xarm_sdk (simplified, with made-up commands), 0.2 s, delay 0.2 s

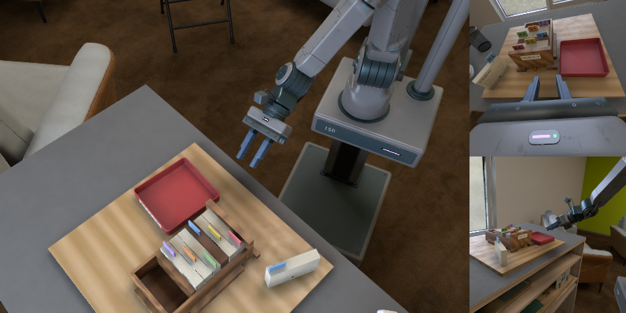R 524 -197 1087, 80 -15 -57, -26 -96 -11, 33. Base. Camera 1108 52 1997, -52 -25 -82, -44 90 0
arm.set_servo_cartesian([524.0, -196.7, 1087.3, -169.3, -54.2, -24.0])
arm.set_gripper_position(255)
base.move(0.0, 0.0, 0.0)

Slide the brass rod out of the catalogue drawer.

arm.set_servo_cartesian([605.3, -162.7, 1040.6, -179.0, -54.1, -20.7])
base.move(0.1, 0.0, 0.0)
